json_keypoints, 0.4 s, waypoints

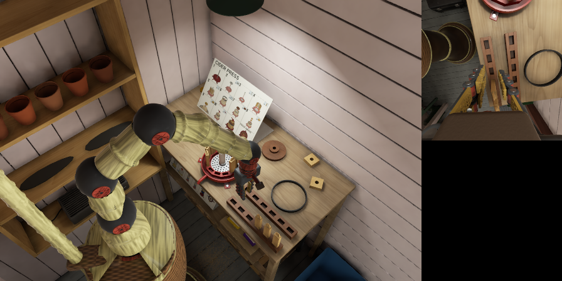R 187 -458 193, 1 2 -100, 46 -89 -1, 28. Base. Camera -498 -314 1442, 61 -2 -79, -9 -99 -5
{"arm": {"points": [186.0, -459.6, 312.9, 176.1, -436.3, 193.1, 198.4, -478.9, 192.7]}, "base": [0.0, 0.0, 0.000]}

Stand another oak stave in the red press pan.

{"arm": {"points": [108.5, -503.5, 301.1, 94.5, -482.7, 181.3, 121.6, -522.5, 180.9]}}
